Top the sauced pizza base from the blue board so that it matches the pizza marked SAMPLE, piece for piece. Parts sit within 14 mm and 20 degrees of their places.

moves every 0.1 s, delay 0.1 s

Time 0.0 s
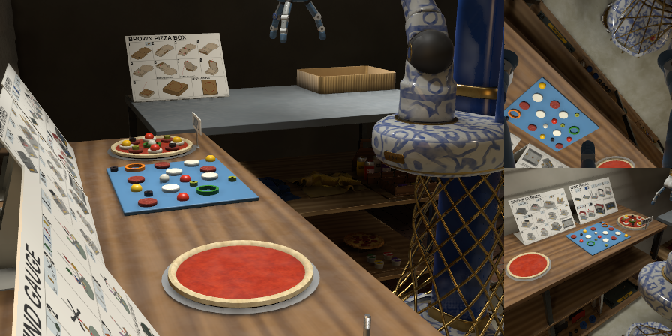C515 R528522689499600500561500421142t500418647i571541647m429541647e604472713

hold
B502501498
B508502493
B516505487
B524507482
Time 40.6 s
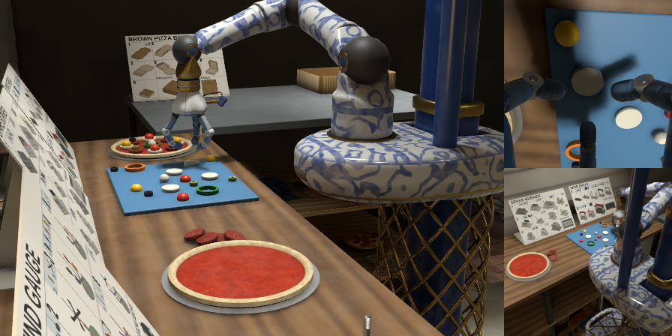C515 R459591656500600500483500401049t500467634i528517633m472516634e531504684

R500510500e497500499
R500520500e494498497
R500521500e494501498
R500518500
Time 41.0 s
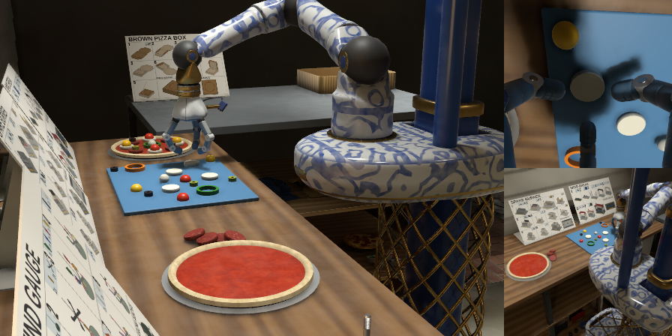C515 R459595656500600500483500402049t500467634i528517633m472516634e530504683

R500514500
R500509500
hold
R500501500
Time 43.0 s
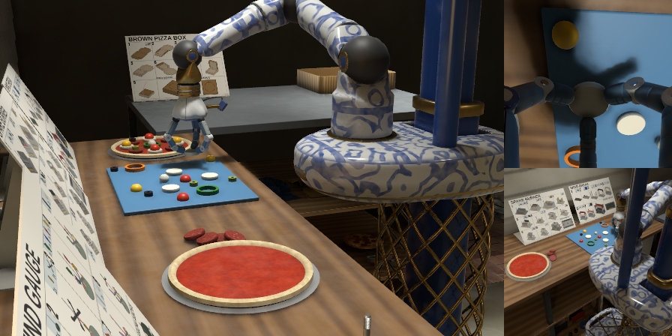C515 R459594656500600500483500402033t500477633i522513633m478513633e530502683

R501493493
R503487485
R506486473500502500500
R508487461500503500500
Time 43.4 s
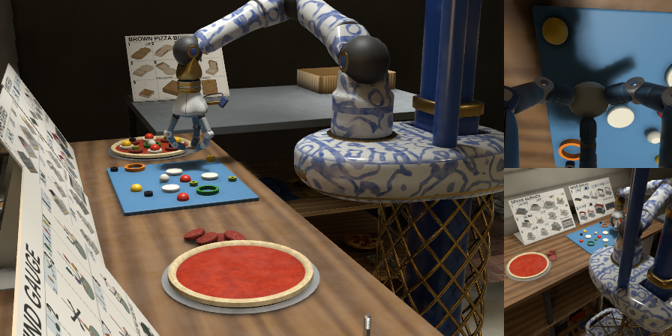C515 R460590652500600500482500402033t500477633i522513633m478513633e530499682

R510489451500504500500
R511491445499505500500
R511493443499506500500
R512494441500507499500
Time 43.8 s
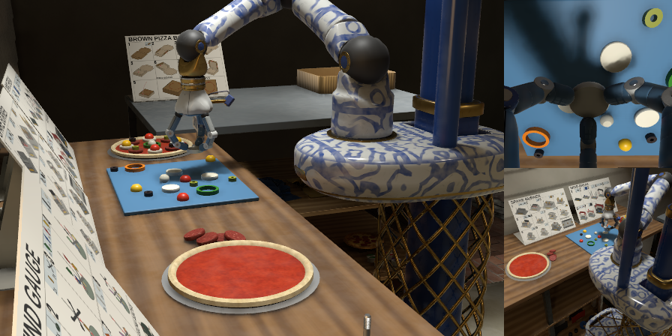C515 R464585629500600501475500403033t500477633i522513633m478513633e525492676

R512496441500507499500e474492476
R512498441499507500500e473495474
R512499441499508500500e473494470
R512499441499508500500e472495465
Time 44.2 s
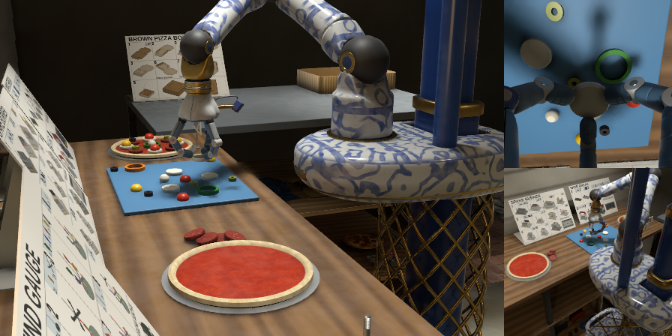C515 R469584603500600501465501406033t500477633i522513633m478513633e514488664

R512500441499508500500e472496462
R511500442499509500500e473498460
R511500442499509500500
R512500442499508500500
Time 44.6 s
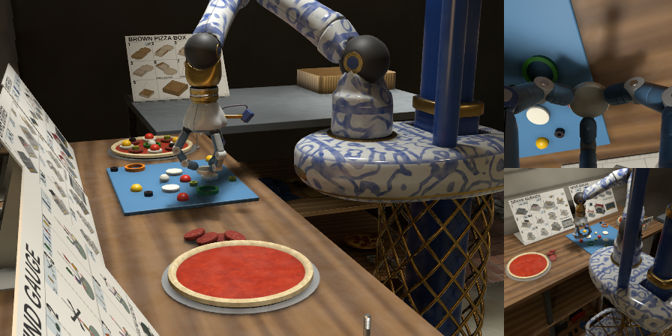C515 R475584576500600501452501412033t500477633i522513633m478513633e501485647

R512500441499507500500
R511501441499507500500
R511503442499507500500
R511504442499507501500
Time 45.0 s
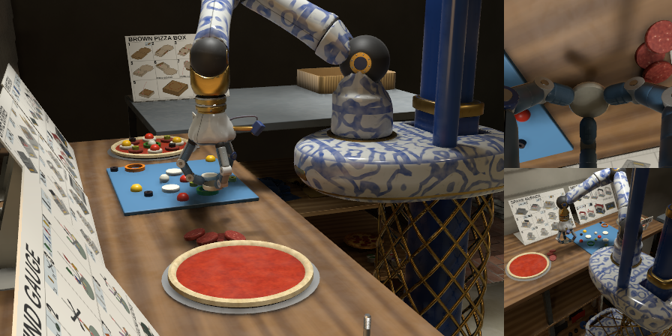C515 R480585547501600501441501419033t500477633i522513633m478513633e490487619

R512506442499507501500
R511508444499505500500e493518451
R508508458499503500500e489529469
R506507474e483544488
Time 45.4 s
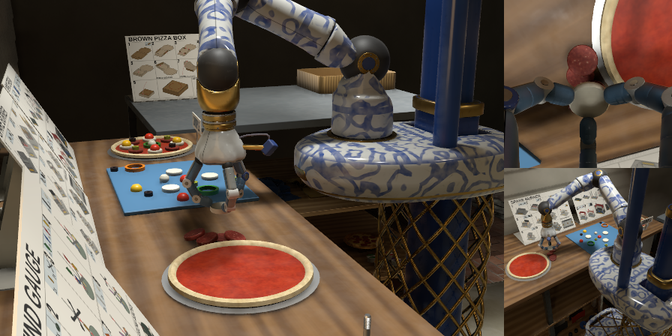C515 R485588525501600501435501424033t500477633i522513633m478513633e487492602

R506505480499500501500e476574498
R502504486499501501500e481577499
R498503494500502501500t500504499i495497498m506497498e492544501
R499501500500501501500t500502500i497498499m503498499e498513501
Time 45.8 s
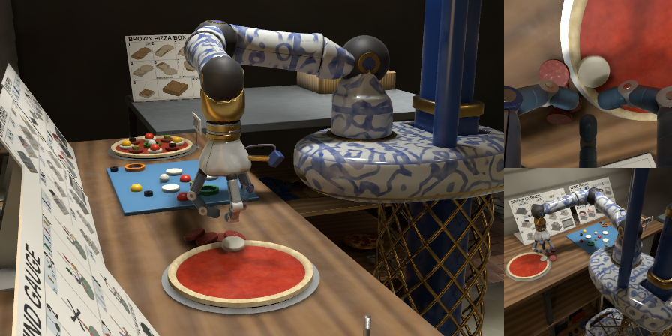C515 R486590518501600500434501425020t500482630i515509629m485509629e479522598

Rt500499503i501501504m499500504
Rt500497502i502501503m498501503
Rt500499502i502501503m498501503
R500499500t500501500i499500500m501500500
Rt500504499i496498498m504498498
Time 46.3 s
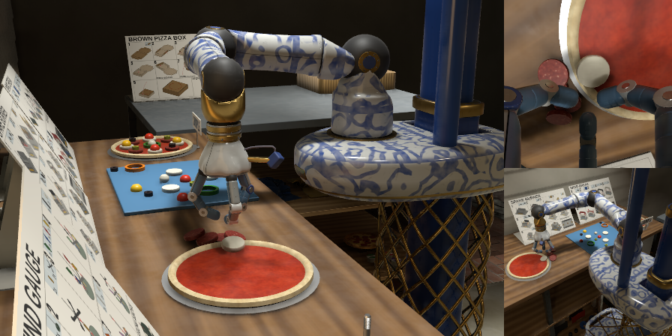C515 R486590518500600500433500425021t500481632i516509632m484509632e479522598

R500496501t500494501i505503501m494503501
R500489504t500486502i511506501m488507501e502481503
R500479508t500483504i516509505m484509505e504467508
R501471513e506461513
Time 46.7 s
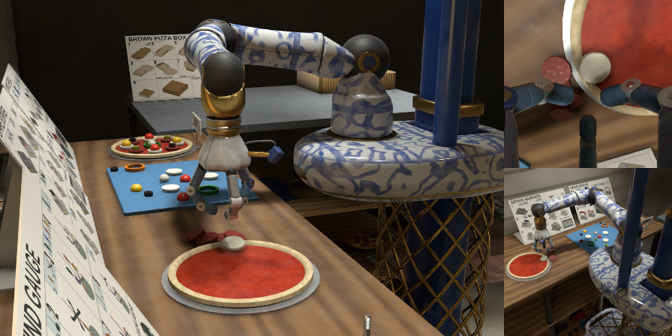C515 R486585520500600500433500425041t500471634i524514633m476514633e480514600

R501466518e510455518
R502461523i502501501
R503457526
R503457526
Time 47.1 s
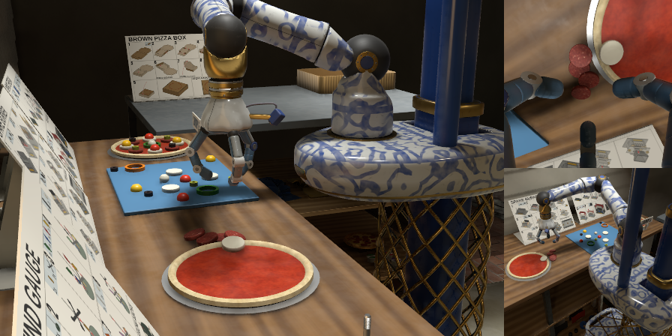C515 R487570528499600500434499425053t500465636i530517636m470517636e483501607

R503461524
R502466521e508487521
R501473516e506491515
R501481511e504494510
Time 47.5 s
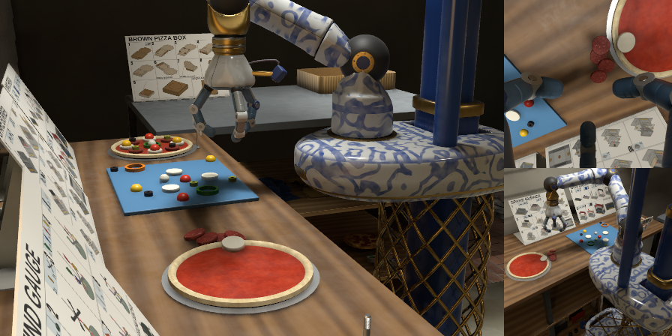C515 R488554538499600499434499425054t500465636i530517636m470518636e487492618

R501489507
R500495503
hold
hold
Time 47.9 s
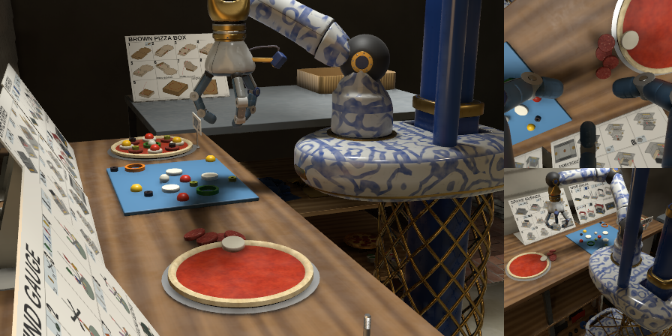C515 R489550540500600500434500425054t500465636i530517636m470518636e489490621

hold
hold
R499496501499501500500
R498489503498501501500e507490507
R498481506497500501500e512483510
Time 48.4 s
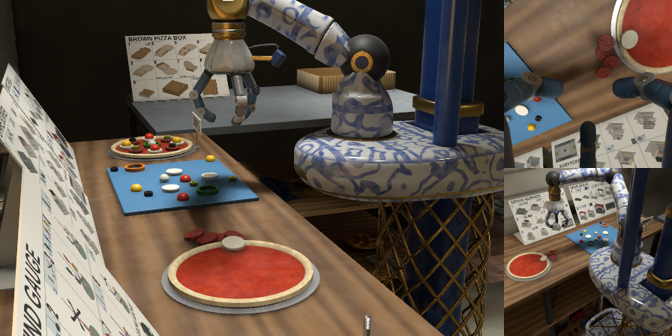C515 R488548541499600499433499426054t500465636i530517636m470518636e490488622

R498474508497500501500e517477513
R498468509496501502500e523472515
R501463509495501503500e530468516
R504460508495500503500e537465515
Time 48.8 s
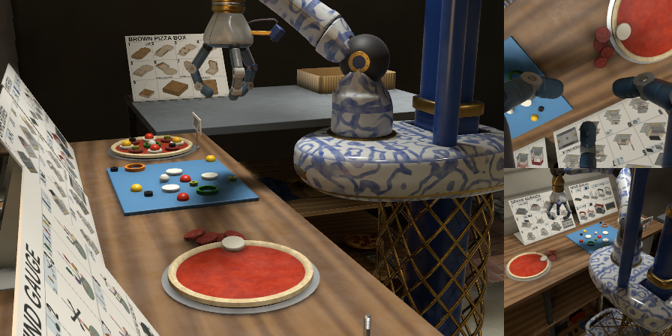C515 R488536544497600493433493426054t500465636i530517636m470518636e497479627

R507459506495499504500e543463511
R511459503496499505500e549462506
R516462499497499505500e555462499
R519468493498498505500e559465490
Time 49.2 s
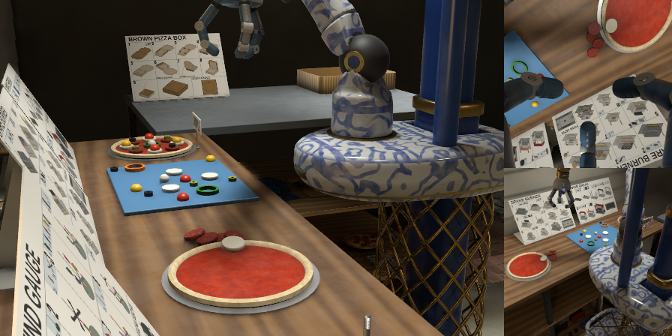C515 R491518546490599486434483426054t500465636i530517636m470518636e516463632

R520477486499498505500e559469480
R519487479500497504500e557474469
R517498474502497504500e553480459
R513510470503498503500e546488451
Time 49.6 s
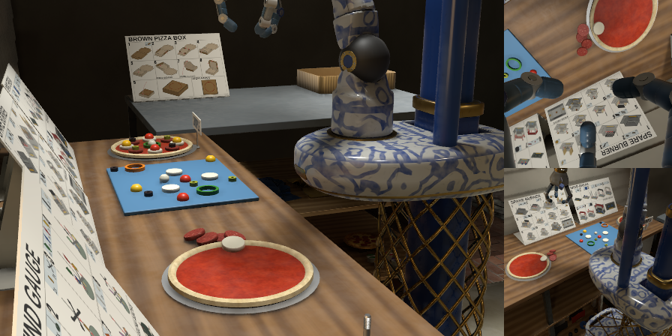C515 R500509538483597485439478424054t500465636i530517636m470518636e542449624

R507523467503498501500e537495444
R501534467504498499500e527502440
R495543469504499498500e516508439
R489551474503500497500e506514441
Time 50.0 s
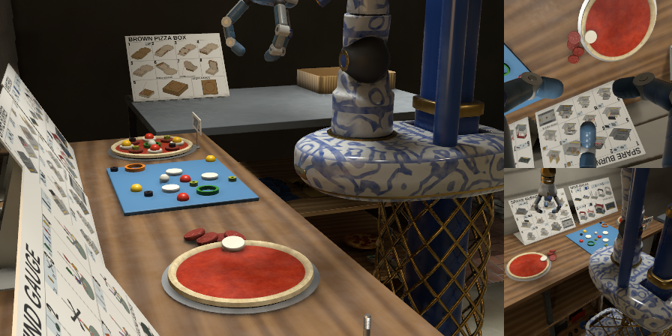C515 R502522524483598492441483421054t500465636i530517636m470518636e559447598

R485555480503501495500e497518445
R483557485503501495500
R482558491502502495500
R483555496501503495500
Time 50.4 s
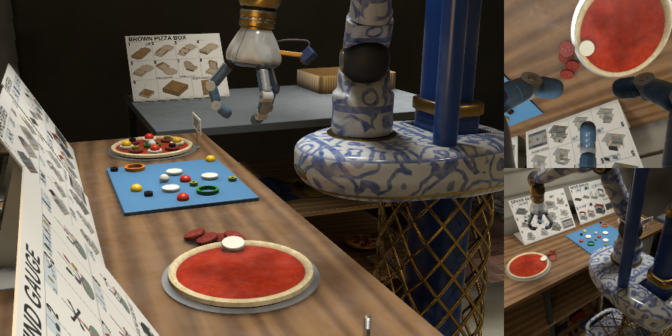C515 R496547515490599498439492421054t500465636i530517636m470518636e558455572

R485549500500503495500
R487542503500503496500
R489534505500503497500e486517482
R492526504500502497500
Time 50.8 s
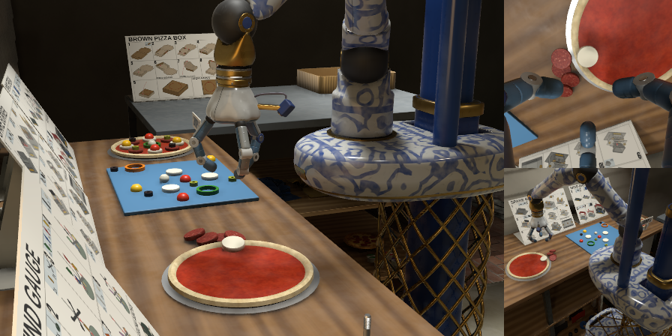C515 R489569516498600500435499424054t500465636i530517636m470518636e549465559

R496516502
R498507502499501499500
hold
R500499500500500500500
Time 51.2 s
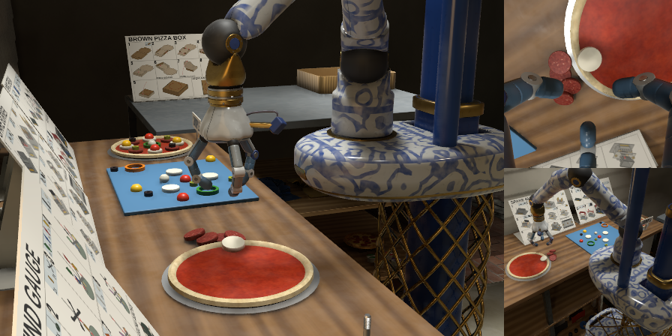C515 R488575517500600500433500426054t500465636i530517636m470518636e545469555

R500499500
hold
R497500503500496499500t500502499i499499500m501499500
R492500507499490497500t500505497i495497498m505497498
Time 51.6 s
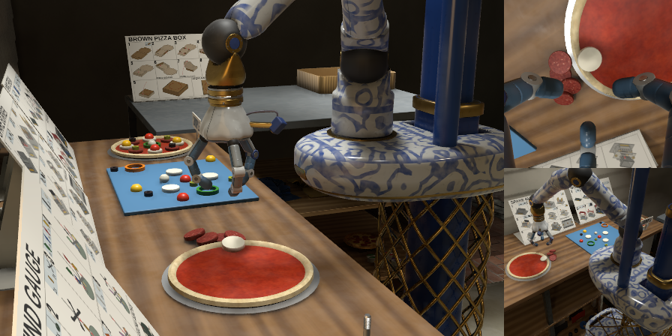C515 R487575517501600500435501424053t500466635i530517636m470517636e544469555

R486500512498485495500t500502499i499500500m501499500
R481499516498481494500t500502499i497498499m504498499
R476501520497478494500t500503499i495497498m505497498
R473506523496476494500t500505498i494496497m507496497
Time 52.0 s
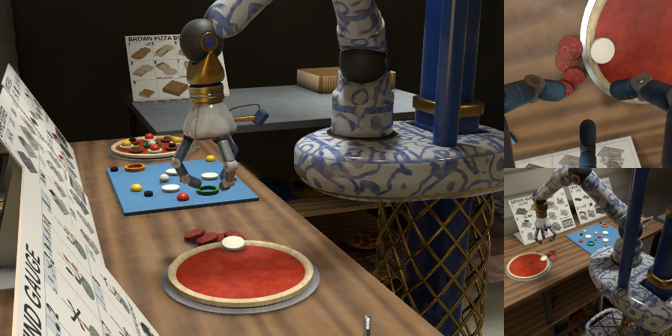C515 R481575523508600498455502411046t500469634i527516635m473516635e537469558

R474514522496475494500m505497498
R478524518495474494500t500496501i505503500m495503500e467518503
R483529514494475494500
R490528509494477495500
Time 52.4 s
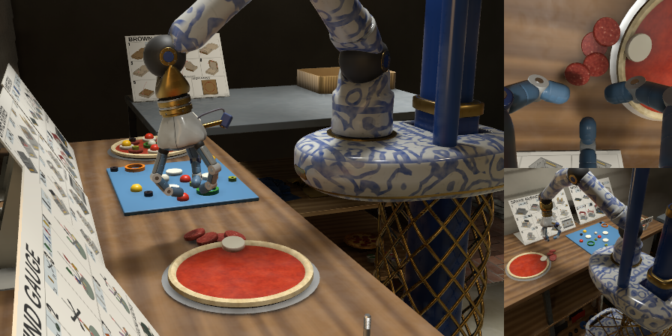C515 R470584532520598496497497400045t500469633i526515633m474515634e519477561

R495523505494480495500
R498517501494483495500
R499511501495489496500
R500504501498495498500
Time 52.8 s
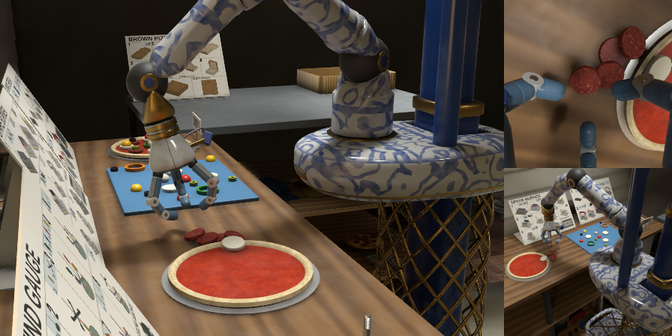C515 R469592533528596494522488403050t500467634i529516634m471516634e510483563

hold
hold
hold
R502510500
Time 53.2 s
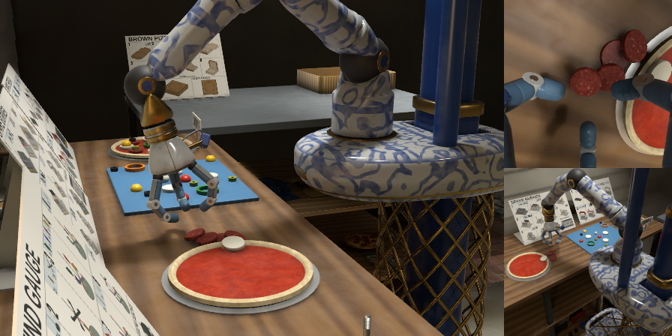C515 R469593533529596494523488403050t500467634i529516634m471516634e510483563

R504520500
R505520499
R505516499
R504512500
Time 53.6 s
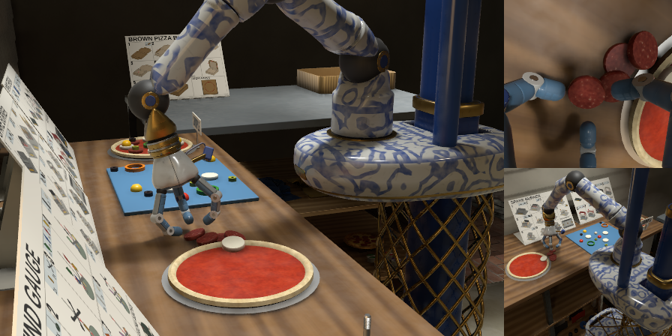C515 R470600533529596494523488403050t500467634i529516634m471516634e509486562

R502509501
R501506500
R500503500
R500501500
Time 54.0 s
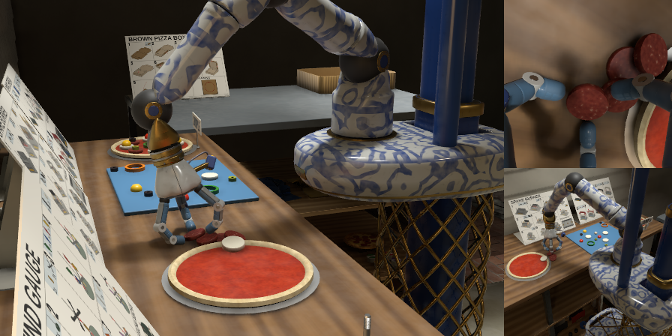C515 R471604533529596494523488403050t500467634i529516633m471516634e508488561

hold
hold
hold
hold
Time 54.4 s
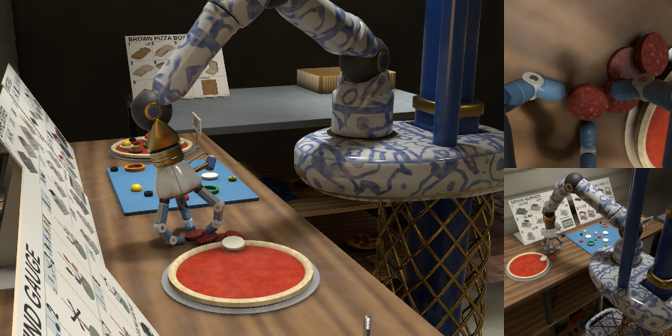C515 R471604533528596494523488403050t500467634i529516633m472516634e508488561

R501501500
hold
Ri500501501
hold
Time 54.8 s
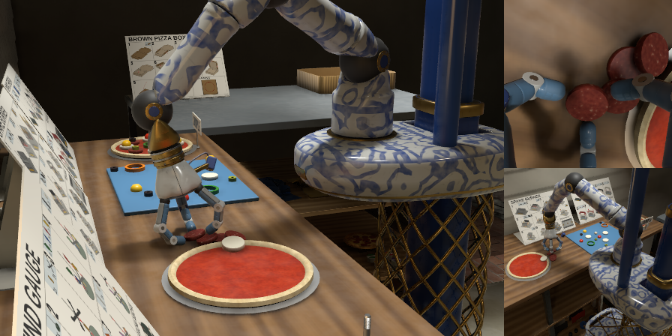C515 R471604533528596494523487403049t500467634i528516633m472516633e508488561

hold
hold
hold
hold
hold
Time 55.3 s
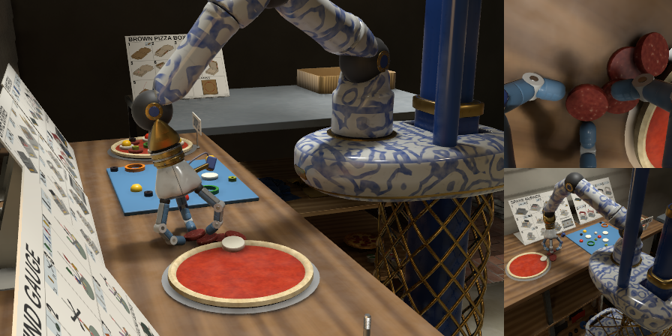C515 R471604533528596494523487403049t500468634i528517634m472516633e508488561

Rm499501501
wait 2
Rt500503499i498498499m503498500
R500500500t500508499i493495499m508496499
Rt500511499i490494499m510494499
Ri491495499m510494499
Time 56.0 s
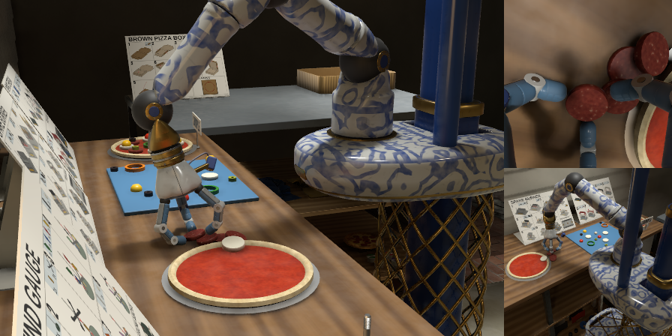C515 R471604533528596494523487403044t500471633i526515633m474515633e508488561

Rt500503499i498499499m501499499
Rt500504497i496498496m504497496
Rt500506496i493496494m507496494
Rt500507496i492495495m508495495
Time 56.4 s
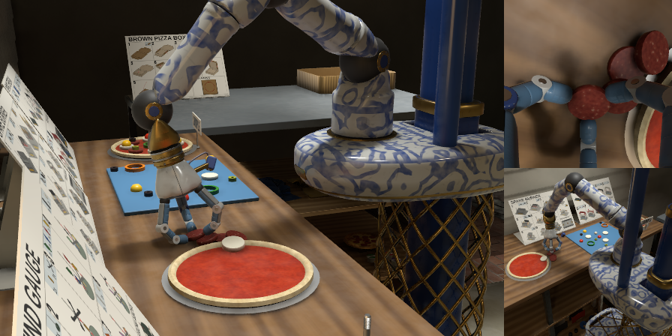C515 R471604533528596494523488403037t500475633i523514633m477514633e508488561

R500499501t500506497
R499496501i493496497
R498492500500500501500e505496498
R499487500501500505500
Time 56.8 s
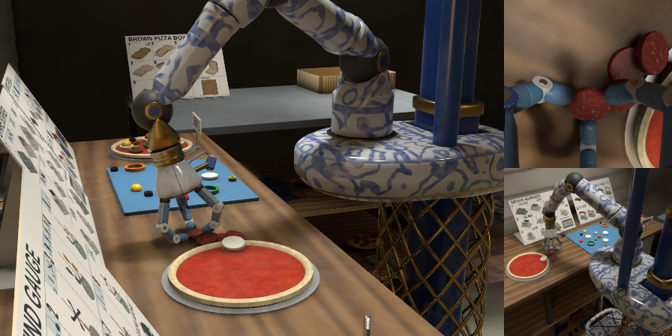C515 R471603533528596494523488403034t500476632i522513632m478513632e508487561

R500483500502500510500
R501482500503500513500
R502484500503500514500
R502487499503500514500
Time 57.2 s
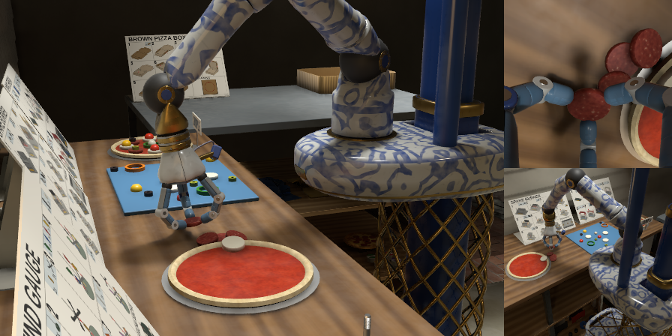C515 R471596533513599497524494403034t500476632i522513632m478513632e519478560

R501490500503500511500
R500495500502500506500
hold
hold
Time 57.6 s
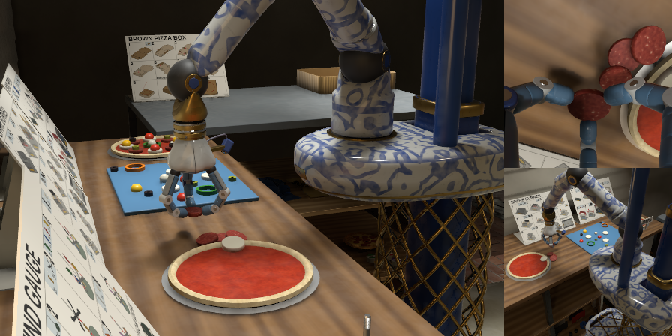C515 R471593533500600500524500403033t500476632i522513632m479513632e525475559

hold
R502493492500501500500
R504487483500503500500
R507486470500508500500
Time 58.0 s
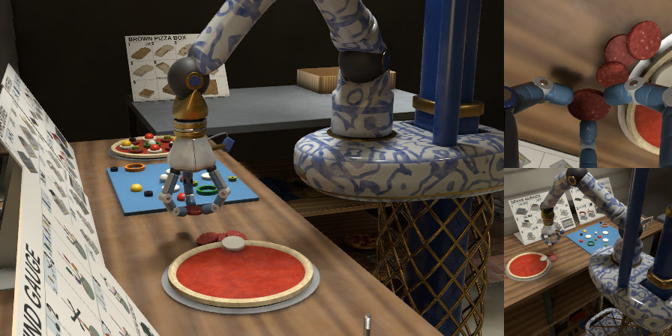C515 R471591530500600500523500403033t500476632i522513632m479512632e525475558

R510489458500514500500i495496497m506497497
R512492446500520501500e517517474
R513495439500525501500e517525470
R514499436499528500500e513531471
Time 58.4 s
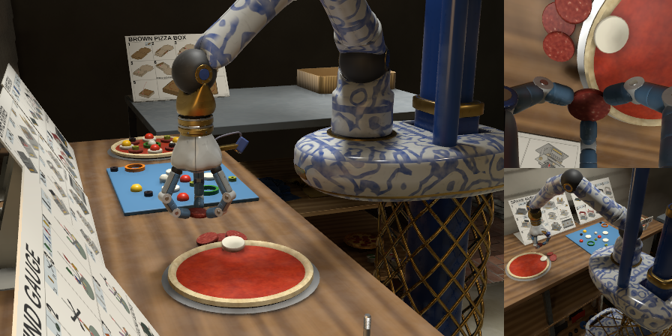C515 R476586510499600501498501400033t500476632i522512632m479513632e531478551

R514501438499527500500e509534474
R513502445499522501500e505534478
R511504454499516501500e501532484
R507505467498509500500e498526489
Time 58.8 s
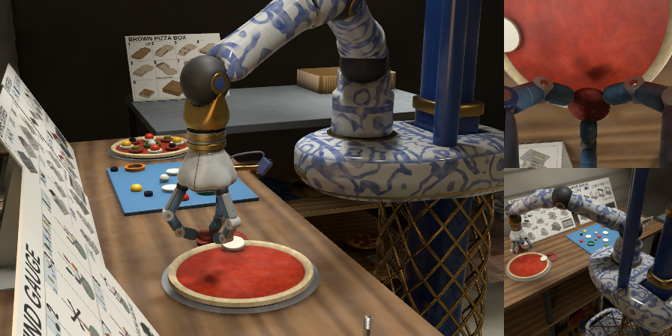C515 R482587485499600502462501407033t500476632i522512632m479513631e536493539

R504505479498504500500
R502502489t500506497i494498498m504497499
hold
hold
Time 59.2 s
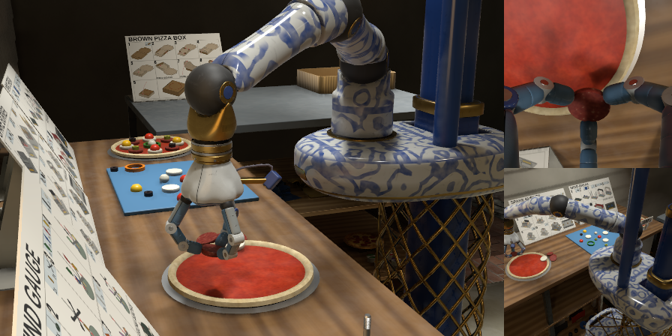C515 R483588476499600501457500410033t500477632i522512632m479513632e535502535

Rm505496497
hold
hold
R504513499
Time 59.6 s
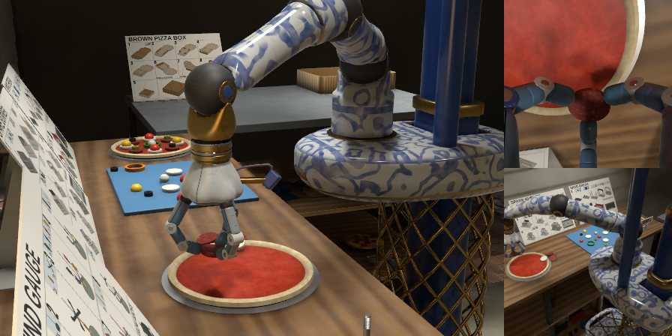C515 R483588477499600500457500410032t500477632i522513632m479513632e535502535

R507524497
R505522498
R501515500
R500513501
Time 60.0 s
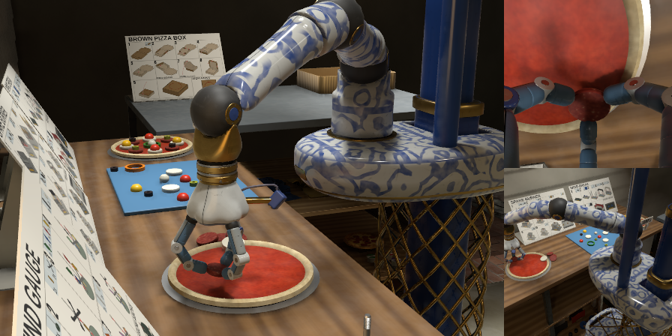C515 R485596476499600500457500410032t500477632i522513632m479513632e535505534

R500512500
R500510500
R500508500t500504498i496498498m504498499
Rt500501499i498499499m501499499
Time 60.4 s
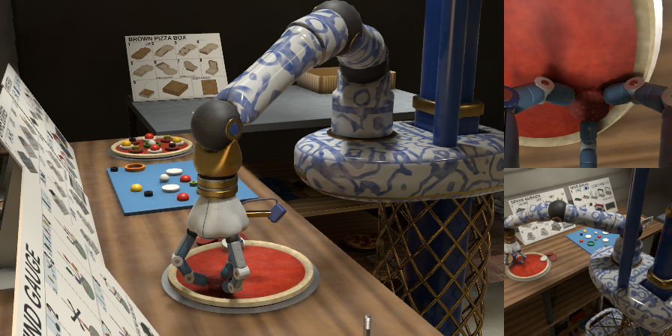C515 R485601476499600500457500410032t500477632i522513632m479513632e535508533

R500501500t500499500i501500500m499500500
Rt500498500i501501500m499500500
Rt500498500i502501500m499501500
Rt500497500i502502500m498501500
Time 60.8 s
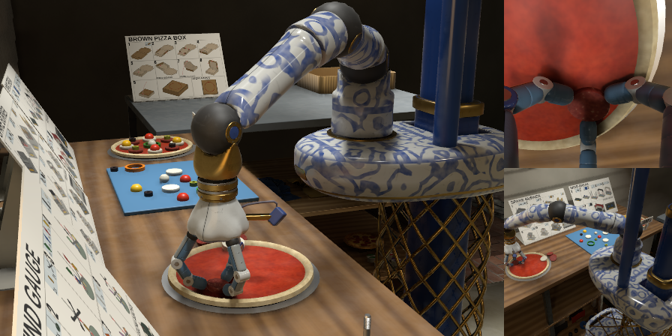C515 R485602476499600500457500410035t500475632i523513632m477513632e535509533

Rt500496500i503502500m496502500
Ri503502500m497502500
Rt500497500i502501500m499501500
Rt500498500m499500500
